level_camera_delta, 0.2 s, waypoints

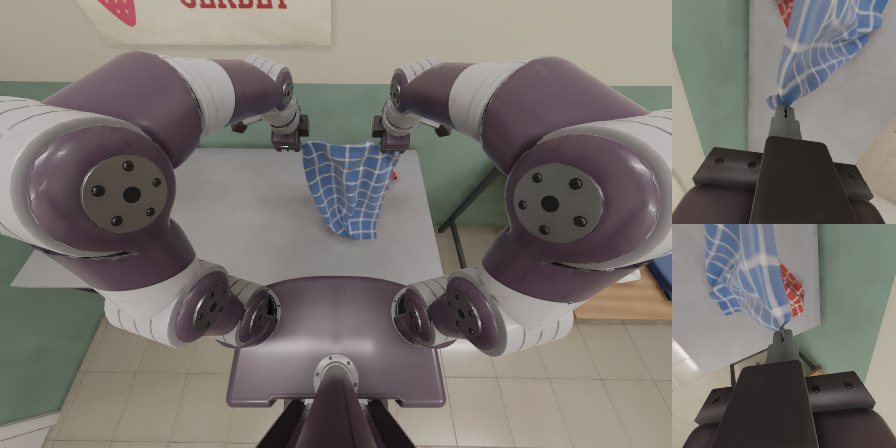R 124 405 437, 1 90 43, 3 -43 90, 3. L -102 406 442, 1 91 42, -2 42 -90, 2. Base. Head 0 62. Camera 1579, 0 88 47, 100 0 0

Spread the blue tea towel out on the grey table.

R500474500500500500498 L500474500500500500498 B500500500
